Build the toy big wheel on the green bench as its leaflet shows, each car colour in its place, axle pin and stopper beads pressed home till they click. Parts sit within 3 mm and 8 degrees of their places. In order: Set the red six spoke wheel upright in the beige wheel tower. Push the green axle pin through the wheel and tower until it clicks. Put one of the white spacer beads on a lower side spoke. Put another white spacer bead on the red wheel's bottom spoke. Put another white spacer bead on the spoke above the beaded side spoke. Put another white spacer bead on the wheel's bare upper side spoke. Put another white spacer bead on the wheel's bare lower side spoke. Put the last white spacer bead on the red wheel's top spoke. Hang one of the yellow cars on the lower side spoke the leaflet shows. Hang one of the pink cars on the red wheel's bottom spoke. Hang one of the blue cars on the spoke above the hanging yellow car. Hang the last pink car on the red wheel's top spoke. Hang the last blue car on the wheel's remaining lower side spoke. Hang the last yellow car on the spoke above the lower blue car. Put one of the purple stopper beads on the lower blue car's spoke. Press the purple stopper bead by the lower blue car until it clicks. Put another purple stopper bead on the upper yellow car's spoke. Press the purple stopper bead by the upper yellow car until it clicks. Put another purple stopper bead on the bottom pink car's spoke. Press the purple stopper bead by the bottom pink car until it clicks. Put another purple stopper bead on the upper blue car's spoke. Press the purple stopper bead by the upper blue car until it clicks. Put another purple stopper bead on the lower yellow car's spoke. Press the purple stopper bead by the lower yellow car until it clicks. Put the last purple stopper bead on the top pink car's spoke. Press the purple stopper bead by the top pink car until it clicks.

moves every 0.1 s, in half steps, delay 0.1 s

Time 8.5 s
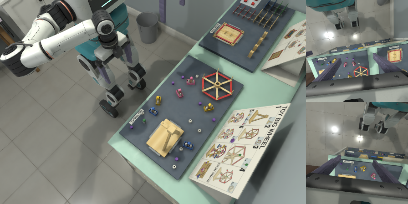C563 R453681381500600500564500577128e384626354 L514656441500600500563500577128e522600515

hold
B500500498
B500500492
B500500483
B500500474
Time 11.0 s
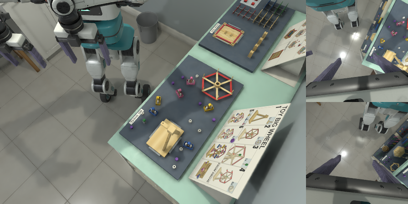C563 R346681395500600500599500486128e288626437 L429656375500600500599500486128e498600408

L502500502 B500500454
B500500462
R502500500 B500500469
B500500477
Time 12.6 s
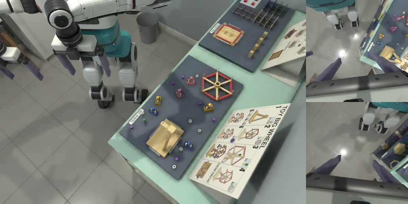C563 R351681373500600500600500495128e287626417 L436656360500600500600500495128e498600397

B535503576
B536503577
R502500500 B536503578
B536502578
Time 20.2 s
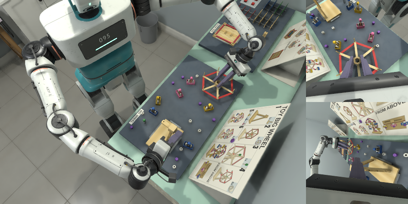C563 R517698315553550568469587461000e418654308 L570724389456587480464503593027e555641458

L443474406477514469500
L439490404475518463500
L435496408475520457500
L427498420478522453500
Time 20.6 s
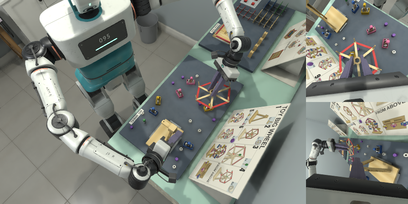C563 R517698315553550568469587461000e418654308 L558717369476592470479525595027e554635459

L420498439480522451500e499484472
L417498465482520453500e501500478
L415494483484520452500e501500468
L414488495488520450500
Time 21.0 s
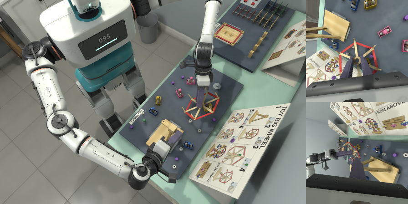C563 R517698315553550568469587461000e418654308 L541716356504591458508541591027e554632454

L414484499492518450500
L414478493494518450500e474472371
L413474485496516448500e451464334
L415470475498514448500e418470317
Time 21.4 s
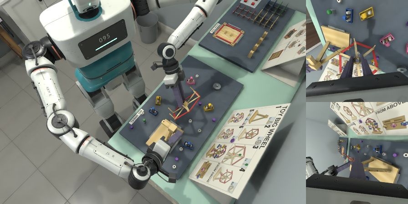C563 R517698315553550568469587461000e418654308 L521713355531581450537539585027e552628434

L415468467500512452500
L416464455504510452500
L414462443506508452500
L430464430505506460500
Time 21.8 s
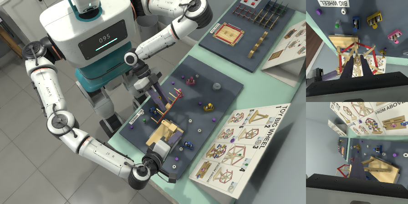C563 R517698315553550568469587461000e418654308 L503706347554565446556520580027e530624396

L455468423503506468500
L488478436503504480500
L509490458502504490500
L513496480500504496500
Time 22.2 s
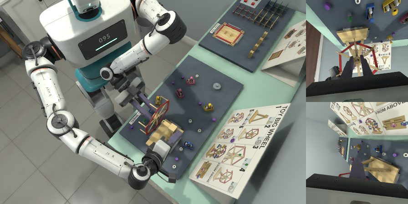C563 R517698315553550568469587461000e418654308 L493699332568551447561502579027e508623382

L508498494500502498500
hold
hold
hold
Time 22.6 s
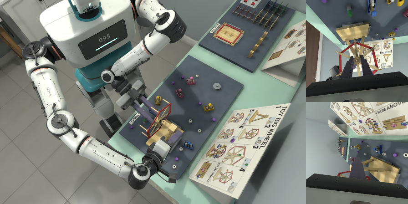C563 R517698315553550568469587461000e418654308 L494698329568550446562500578027e509622383

R494492488
R483488475
R465500463494500504500
R449524456486500510500
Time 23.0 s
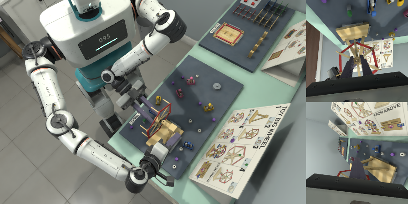C563 R515697311553551568468586460000e417653308 L494698329568550446562500578027e508622383

R441554462477500519500
R437580472467500527500e461470483 Le500500500
R439588476463500531500
R441588478461500531500
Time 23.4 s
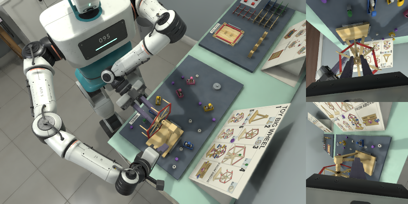C563 R501710303543571555456570444000e409649304 L494698329568550446562500578027e509622383

R445590482465500527500
R454584486469500523500
R470566493479498517500
R486544500488498510500
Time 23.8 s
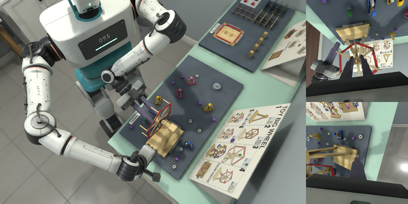C563 R490729300528589535445545430000e405645302 L494698329568550446562500578027e509622383

R498530506
R506518510
R506510508
R506504508
